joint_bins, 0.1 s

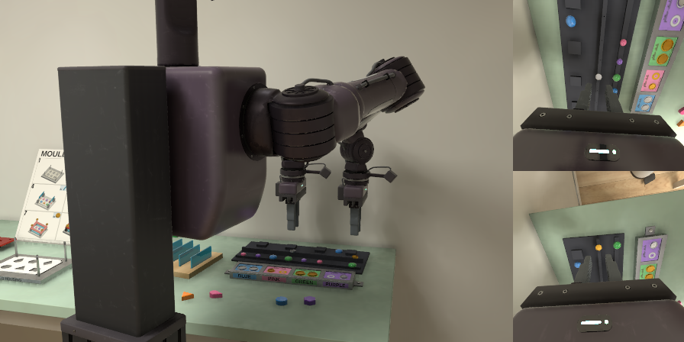R joints 103 17 -123 67 -67 22 41, 597 -147 97, 0 0 -100, -98 -18 0, 26. L joints 102 2 -121 65 -66 24 75, 568 17 97, 0 0 -100, -99 -17 0, 25. Torso joints 719. Base. Camera -701 -565 497, 86 47 -18, 48 -88 -1

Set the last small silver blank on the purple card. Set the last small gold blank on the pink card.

126 127 128 126 130 127 128 60 126 127 127 127 129 127 128 59 128 128 128 128
